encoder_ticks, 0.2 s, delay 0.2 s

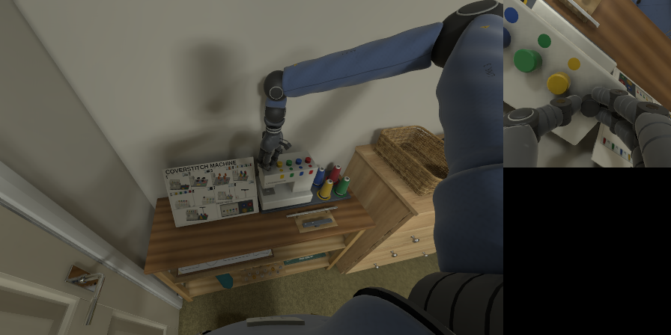R joints 108 40 -120 110 -68 6 34, 721 -239 272, 0 0 -100, -55 84 0, 14, tips 0 -18 176, 15 15 177, -15 22 178. Torso joints 819. Base. Camera 136 -25 877, 68 -15 -71, -22 -98 0
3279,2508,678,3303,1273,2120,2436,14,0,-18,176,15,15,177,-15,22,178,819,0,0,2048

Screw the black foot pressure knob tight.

3273,2504,688,3298,1265,2118,2507,0,0,-6,171,15,11,176,-15,7,173,819,0,0,2048
